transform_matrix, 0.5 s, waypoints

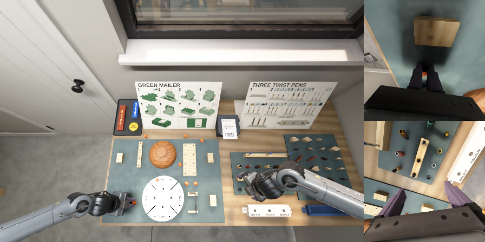R 219 -299 990, 0 0 -100, -86 -51 0, 94. L 142 251 885, -4 -34 -94, 99 -12 0, 16. Base. Head 0 69. Camera 216 0 1813, 36 0 -93, 0 -100 0
right matrix: 0.513 -0.859 -0.001 0.219 -0.859 -0.513 0.002 -0.299 -0.002 0.000 -1.000 0.990; gripper: 0.094
left matrix: 0.113 0.993 -0.041 0.142 0.932 -0.120 -0.342 0.251 -0.345 0.000 -0.939 0.885; gripper: 0.016
base: 0.000 0.000 0.000
head: 0.001 1.200

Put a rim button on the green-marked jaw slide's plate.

right matrix: 0.513 -0.859 0.000 0.219 -0.859 -0.513 0.002 -0.299 -0.002 0.000 -1.000 0.990
left matrix: 0.528 0.848 0.052 0.152 0.769 -0.451 -0.453 0.239 -0.361 0.279 -0.890 0.941; gripper: 0.000
